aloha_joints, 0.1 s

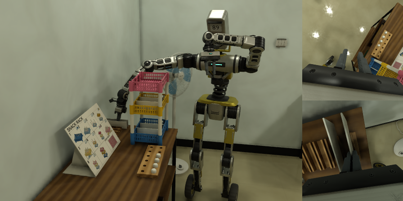R joints 75 68 -119 54 -79 47 -114, 390 -637 52, 4 -20 -98, -98 -19 0, 3. L joints 125 11 -95 84 -79 101 99, 462 36 483, 33 20 -92, 50 -87 -1, 30. Torso joints 471. Base. Camera 2118 377 867, -87 -38 -32, -40 92 -1
[2.187, 0.198, -1.658, 1.460, -1.370, 1.762, 1.728, 0.27, 1.313, 1.190, -2.083, 0.934, -1.383, 0.827, -1.988, 0.03, 0.471, 0.000, 0.000, 0.000]

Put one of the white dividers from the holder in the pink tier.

[2.187, 0.198, -1.657, 1.462, -1.370, 1.762, 1.729, 0.27, 1.341, 1.210, -2.085, 0.961, -1.406, 0.844, -1.975, 0.00, 0.471, 0.000, 0.000, 0.000]
